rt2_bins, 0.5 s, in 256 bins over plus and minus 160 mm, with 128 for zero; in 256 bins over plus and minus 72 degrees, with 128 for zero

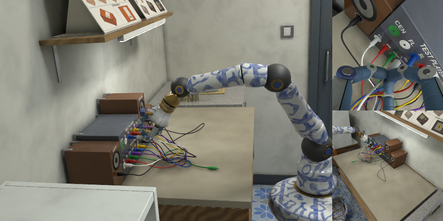R 676 178 153, 62 6 -78, 37 -90 22, 1, tips 0 -9 133, 5 3 130, -8 6 133. Base. Camera 84 1413 687, 35 -89 -30, -93 -34 -8

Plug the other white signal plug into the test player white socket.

0 137 130 121 128 129 129 255 128 126 129 130 129 131 126 129 131 128 128 128
